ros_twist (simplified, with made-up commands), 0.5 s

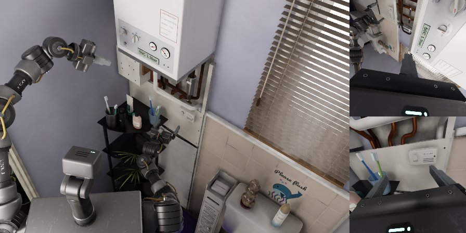R 756 -349 1100, 85 -52 -6, -51 -85 7, 110. L 614 -65 1654, 24 -81 -53, 32 -45 83, 0. Camera -424 -175 2448, 67 -12 -73, -11 -99 6

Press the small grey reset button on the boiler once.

right_twist: {linear: {x: -0.001, y: 0.000, z: 0.000}, angular: {x: 0.00, y: 0.00, z: 0.00}}
right_gripper: {position: 0.110}
left_twist: {linear: {x: 0.183, y: -0.036, z: -0.045}, angular: {x: -0.52, y: -0.21, z: 0.43}}
left_gripper: {position: 0.000}
